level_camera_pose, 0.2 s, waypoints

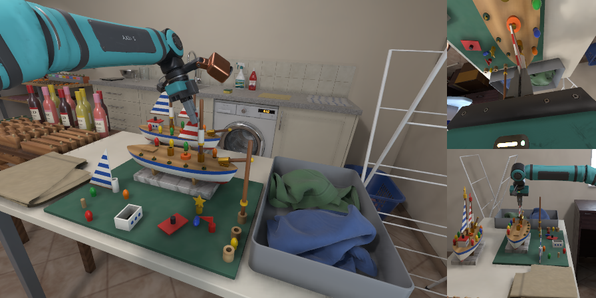R -81 187 658, 40 91 -13, 32 0 95, 2. Base. Camera 443, 2 40 92, 100 -5 0
R480547415540591487532500595002 B500500500

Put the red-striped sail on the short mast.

R480547415540591487531500595022
